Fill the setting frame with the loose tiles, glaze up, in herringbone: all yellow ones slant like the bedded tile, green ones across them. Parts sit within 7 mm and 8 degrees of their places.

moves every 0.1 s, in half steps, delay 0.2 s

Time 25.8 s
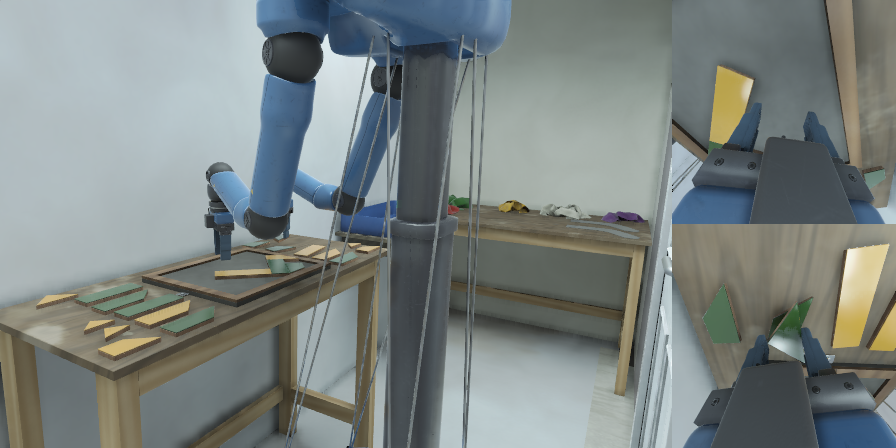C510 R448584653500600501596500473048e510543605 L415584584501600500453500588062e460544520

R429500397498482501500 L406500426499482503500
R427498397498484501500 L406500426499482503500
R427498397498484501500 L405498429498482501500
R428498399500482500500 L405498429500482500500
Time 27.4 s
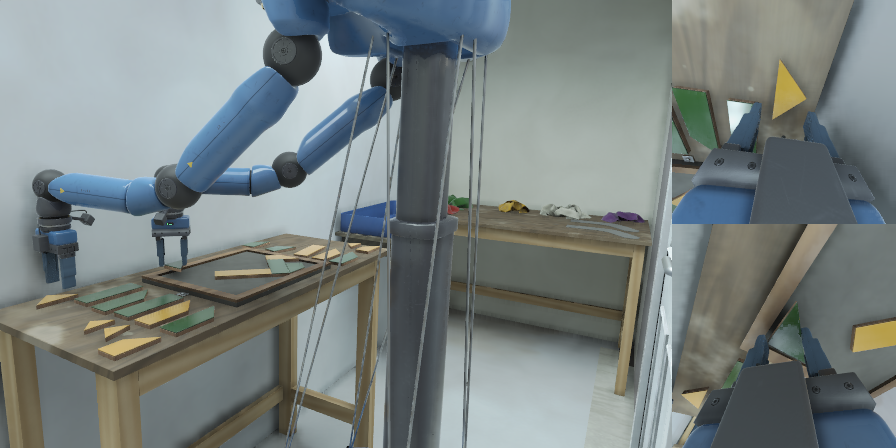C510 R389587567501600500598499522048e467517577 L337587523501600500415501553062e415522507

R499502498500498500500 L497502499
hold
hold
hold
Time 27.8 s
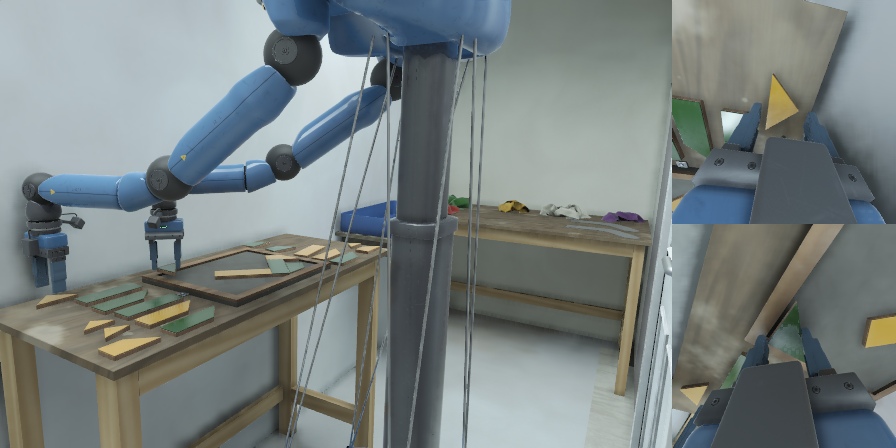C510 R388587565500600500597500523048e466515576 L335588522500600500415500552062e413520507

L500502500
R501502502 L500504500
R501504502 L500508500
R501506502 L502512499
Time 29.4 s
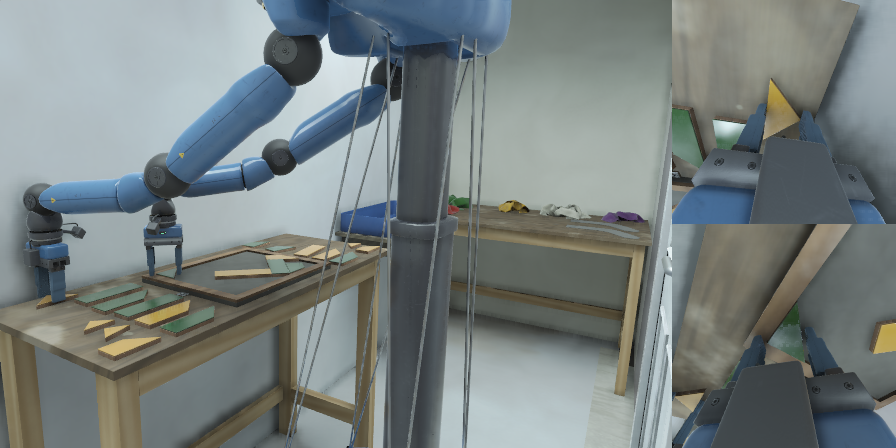C510 R387591565500600500597500523058e463511575 L335594522500600500415501553048e412519507

R500494500 L501492502
R504488503 L501482502
R512482507500494500500 L504472505
R523476515500486500500 L509466509500502500500
R544476530500472500500 L524466526500506500500
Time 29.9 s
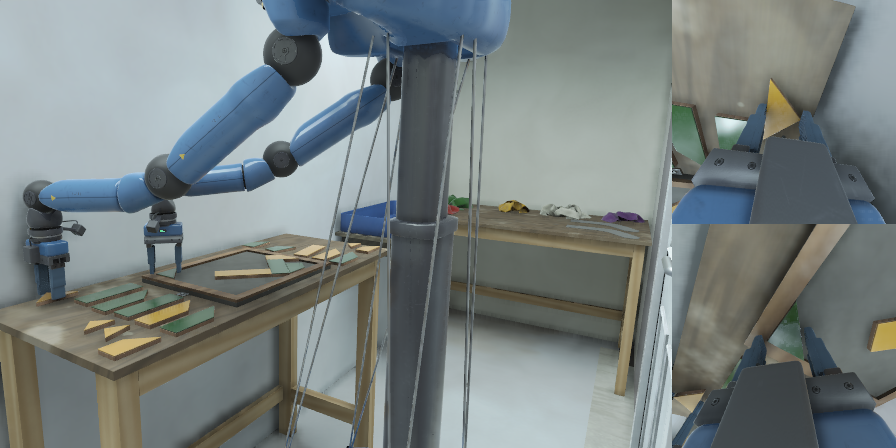C510 R387589566500600500597500524056e464513575 L335592522500600500415500553048e412520507

R565480542500460500500 L541468547500510500500
R582486553500452500500 L558478569500514500500
R590494561500446500500 L574490586500516500500
R595500562499442498500 L583498597500518500500
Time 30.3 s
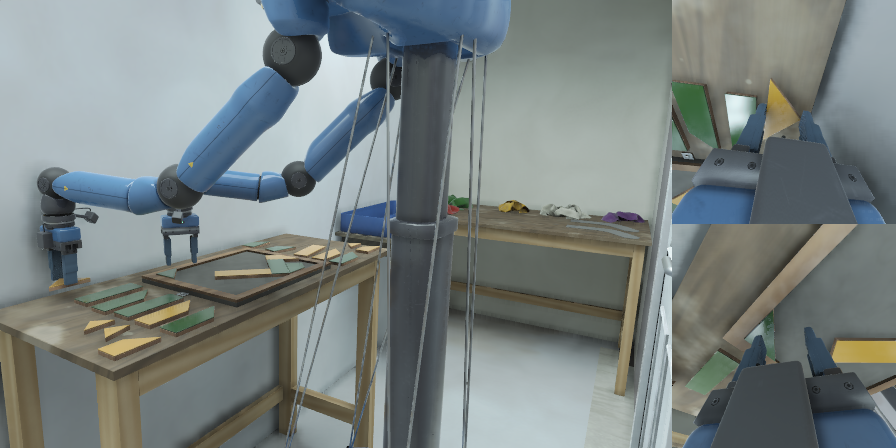C510 R401584575500600500586500551056e481530581 L343585532500600500419500559048e420527510

R595500562499440498500 L585498601500520500500
R594500561500440500500 L585500601502520499500
R594502561502440499500 L585500601501520497500
R595502562502440499500 L584500599499520498500
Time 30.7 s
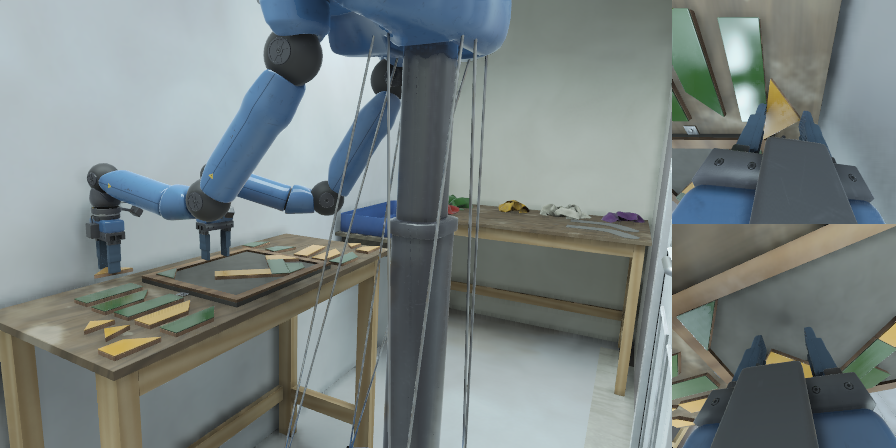C510 R419584587499600500561501580056e495540585 L360584551499600500427500569048e430533516

R593502563501442497500 L582500600500520500500
R593502563501442497500 L585500601502520499500
R593500563500440500500 L585498601502520499500
R594500561500440500500 L585498601502520499500
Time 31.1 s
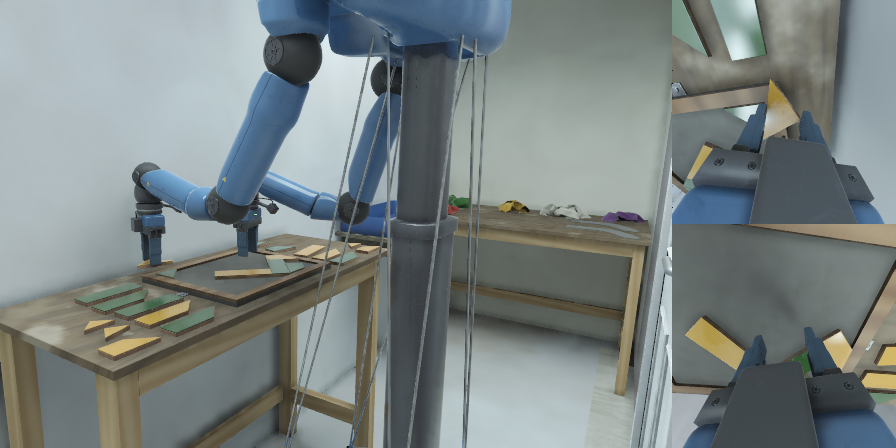C510 R439584600500600500520500598056e513547588 L378584573500600499439500579048e440536523

R595502562502442499500 L584498604500522500500
R593502563502442499500 L585500601500520500500
R593502563502440499500 L585500601502520499500
R593502563502440499500 L583500602502520499500
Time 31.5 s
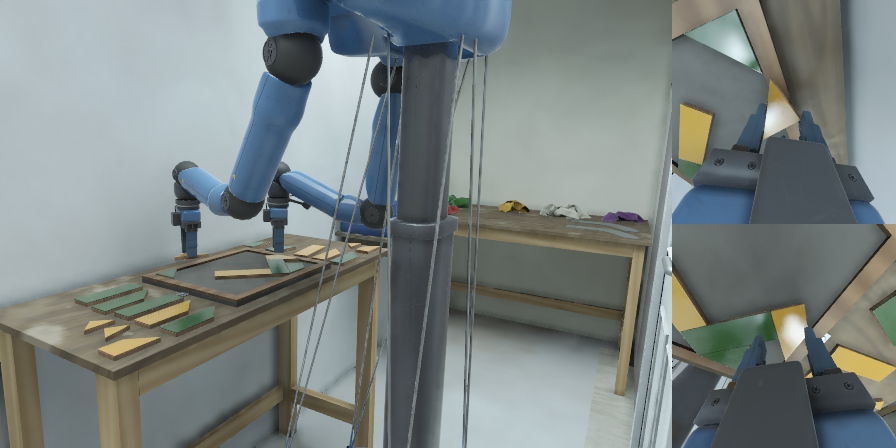C510 R460584614499600500476500597056e530550587 L397584596500600499452500588048e446535533

R593502562502442499500 L582500600502520499500
R590506561502444499500 L581502596502520499500
R586512558502446499500 L577506589500518500500
R570516548502456499500 L563508574500514500500
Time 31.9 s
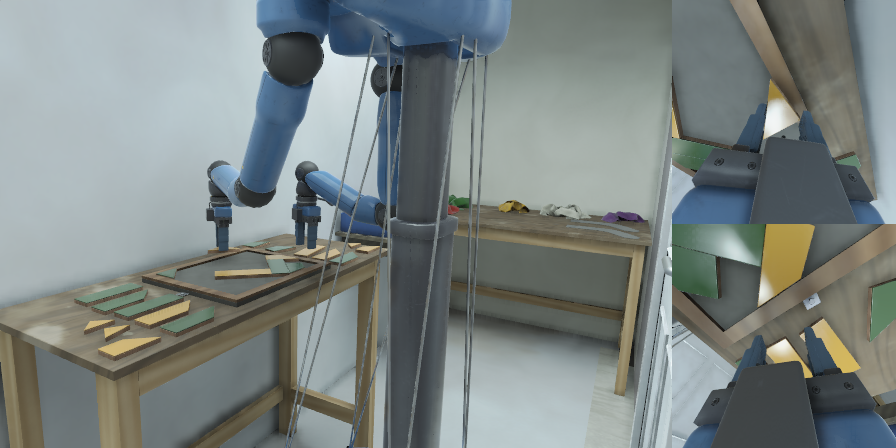C510 R481584627499600500436500577056e541550582 L416585618500600500466500594048e452529545

R551516535501468497500 L545508556502512499500
R530512521501480497500 L526508534
R514508511502490499500 L512506514
hold
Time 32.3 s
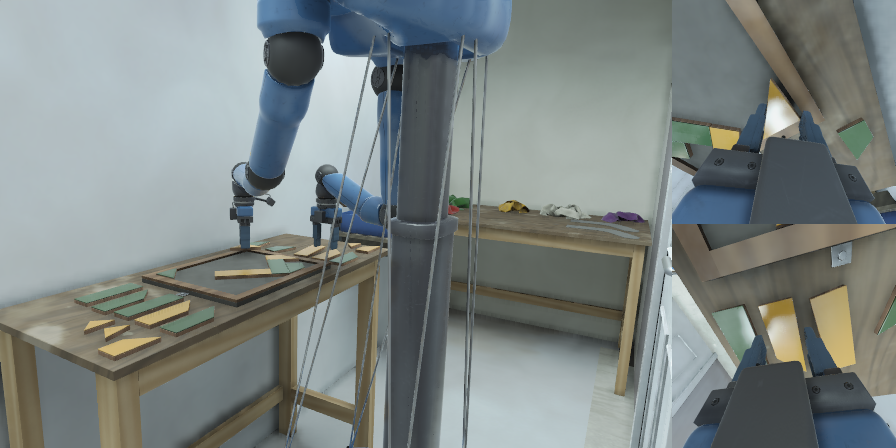C510 R495587636500600499416500555056e544549577 L429587633500600500476500597048e455520558

L499498498500502500500
R502500499 L499498498
hold
hold
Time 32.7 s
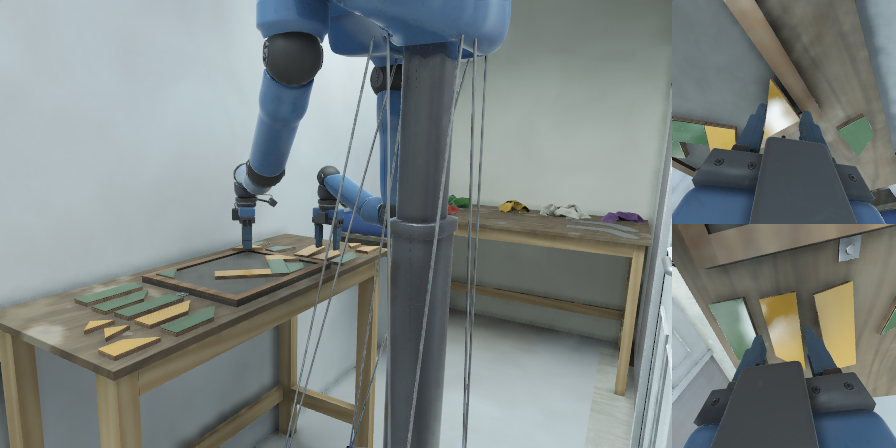C510 R496588637500600500415500552056e544549576 L430587634500600500477500597048e456518559

L500500500
R499500498500500500505
R499502498
R500506500 L500502500
R498510501 L500504500
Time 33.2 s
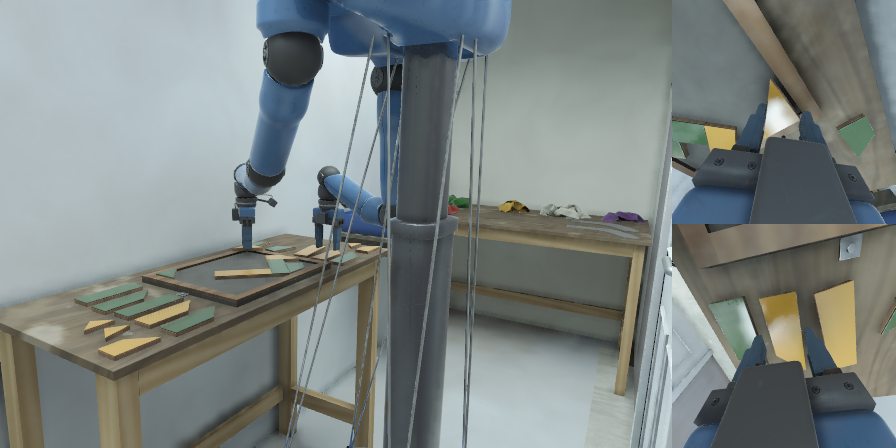C510 R496588637500600500415500552056e544549576 L430587634500600500477500597048e456518559

R498514501 L500506500
R498514501 L500510500
R500514500 L498512501
R499514498 L499510503
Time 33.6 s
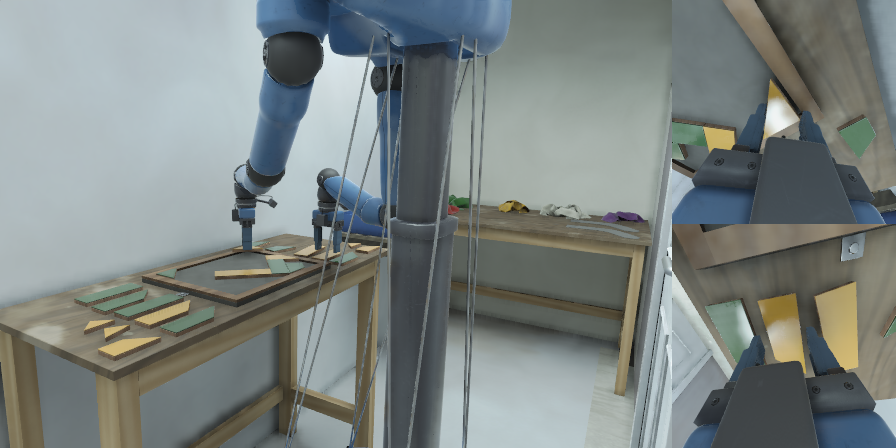C510 R495591637500600500415500552061e544549576 L430589634500600500477500597048e456518560

R500512500 L499508503
R500508500 L500504504
R500504500500498500478 L499500503500500500510
L501498502500500500508
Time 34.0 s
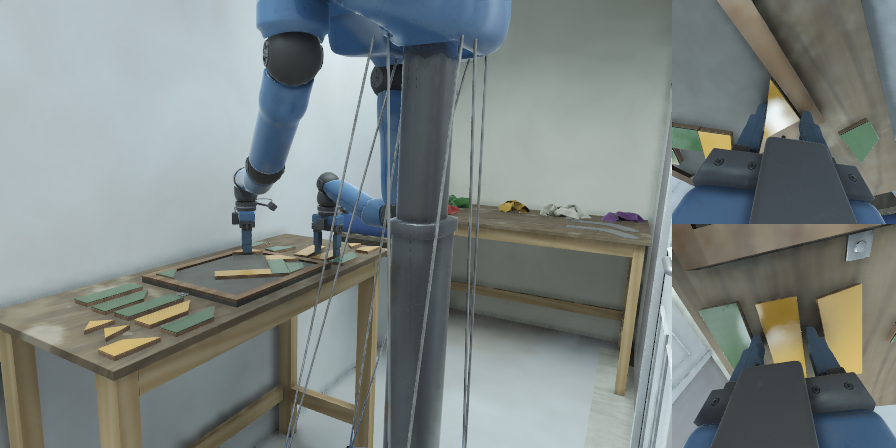C510 R495594637500600500415500552061e544549575 L429591635500600500477500597048e455516561

L500500500
hold
hold
hold
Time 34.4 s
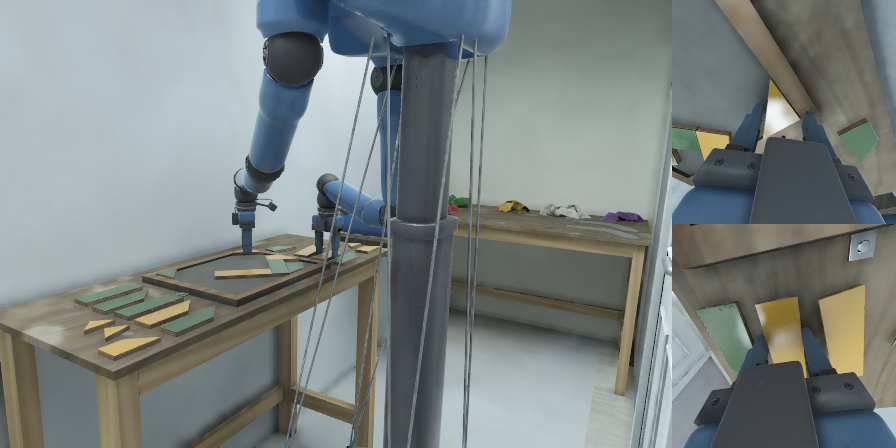C510 R495594637500600500414500552050e544549575 L429591635500600500477500597058e455515561

R500494500 L500496500
R500486500 L499490498
R499478498500502500500 L497486490500498500500
R497470495 L492480479500496500500
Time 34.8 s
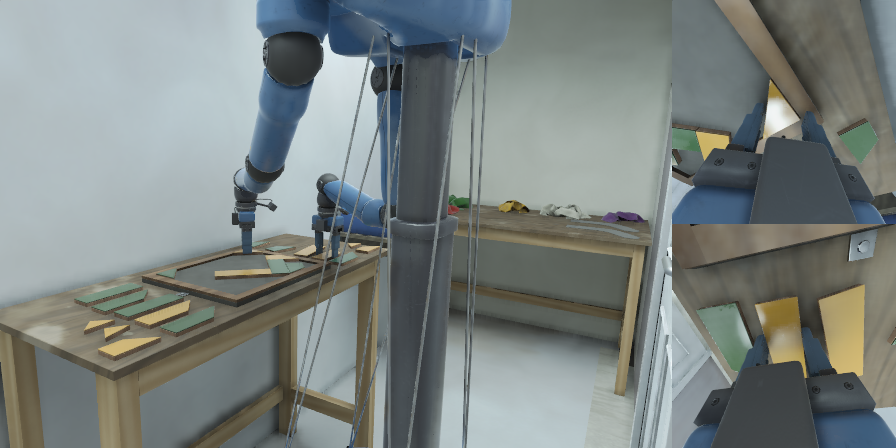C510 R495594637500600500414500552049e544549575 L429591635500600500477500597056e455515561

R491464487500504500500 L484476459500492500500
R483464470500508500500 L473478435500488500500
R473472453500512500500 L461484412500484500500
R463484438500516500500 L455490395500480500500
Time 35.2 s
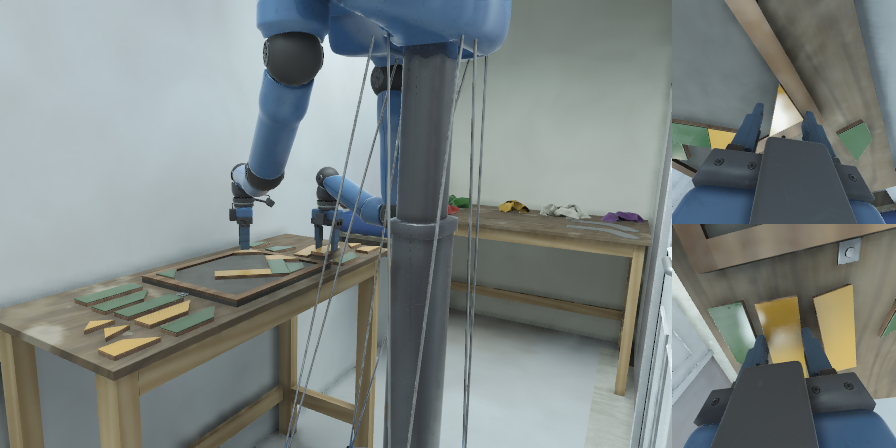C510 R494588636500600500415500553049e544549576 L427587630500600500474500597056e455522556

R459494429500520500500 L453496387500478500500
R454498425498522501500 L451500386497478499500
R453500423498524501500 L451502386497478499500
R453500423498524501500 L451502386498478501500
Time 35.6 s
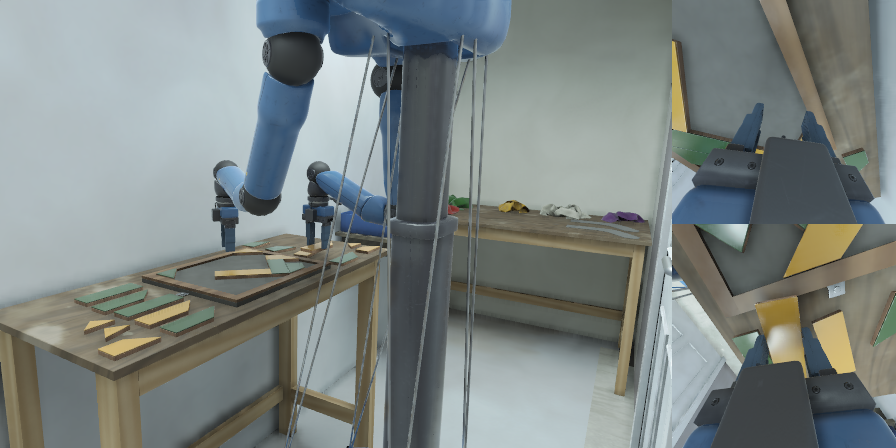C510 R485584621500600501424500565049e548549577 L417584606500600501458499591056e455537534

R451500424498522501500 L451502386498478501500
R451498422500522500500 L451500386500478500500
R452498421500524500500 L451500386500478500500
R452500421498524501500 L451500386498480501500
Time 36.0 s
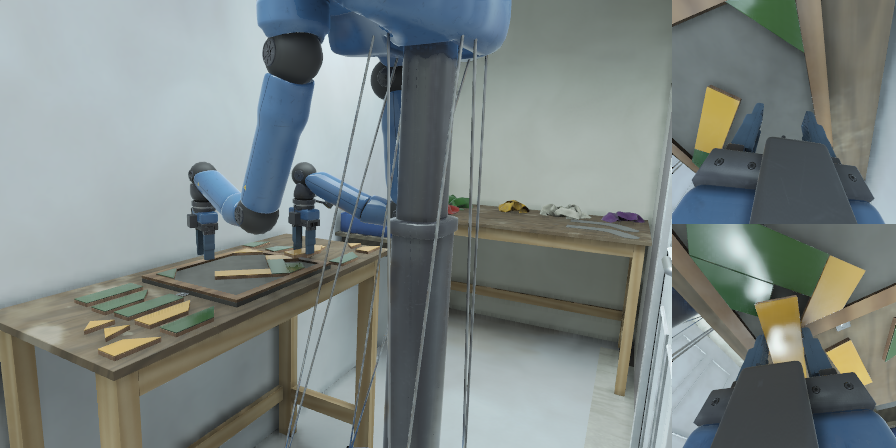C510 R476584606500600500435500576049e548549581 L407584584500600500445500584056e456542523

R451500422498522501500 L451500386498480501500
R451498422498522501500 L451500386497478499500
R453498423498524501500 L450502389497478499500
R453500423498524501500 L450502389498478501500
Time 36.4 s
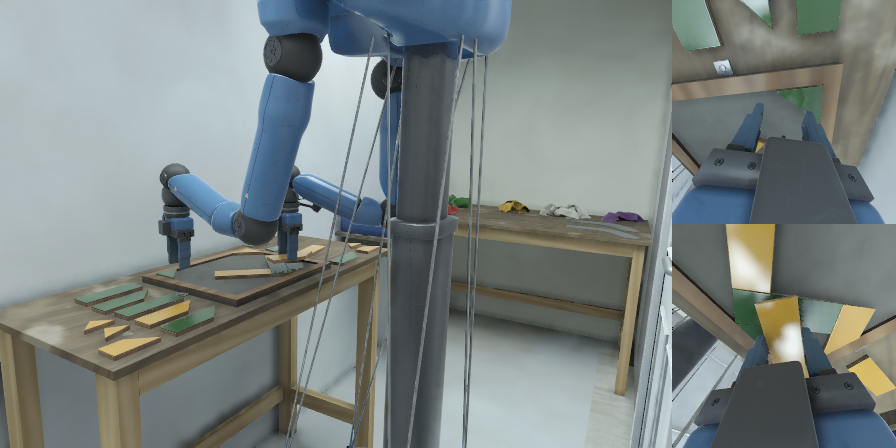C510 R466584589500600501449499586049e542550584 L396584559500600501433499574056e457546511

R451502424500522500500 L452504388500478500500
R452506425500520500500 L453508394500480500500
R459508435498518501500 L459512407498482501500
R468508449498516501500 L467514427498486501500
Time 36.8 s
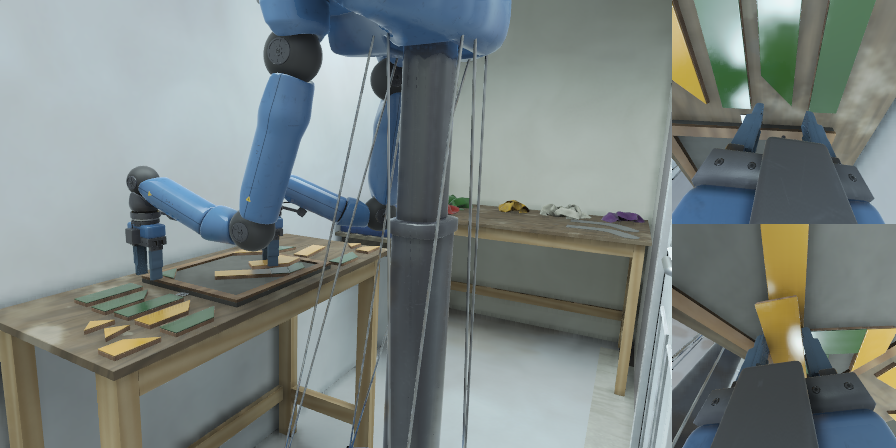C510 R455584572500600501465499594049e531550584 L385585534501600501421500561056e456546504

R480508468498510501500 L479512452498492501500
R489506483500506500500 L489508474498496501500
R495504494 L495504489
L499502498
